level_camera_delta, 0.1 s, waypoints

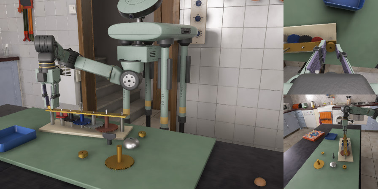R -385 277 988, 0 100 0, -95 0 32, 28. Base. Camera 395, 0 24 97, 100 0 0

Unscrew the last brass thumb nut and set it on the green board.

R500501500500476500495 B500500500
